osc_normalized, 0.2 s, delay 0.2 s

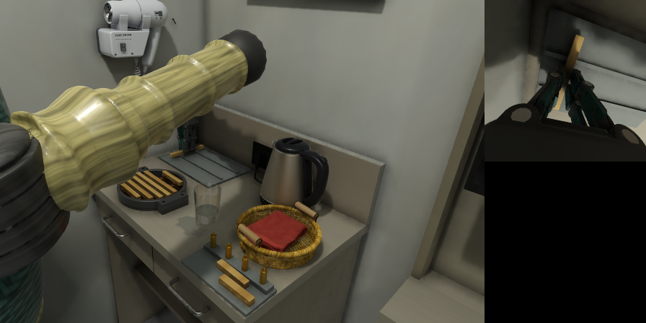R 857 167 42, 0 0 -100, -26 -97 0, 13. Base. Camera -60 -589 528, 79 45 -42, 51 -86 5

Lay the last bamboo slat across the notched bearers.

[0.001, -0.001, 0.017, 0.000, 0.000, 0.000, 0.99, 0.000, 0.000, 0.000]
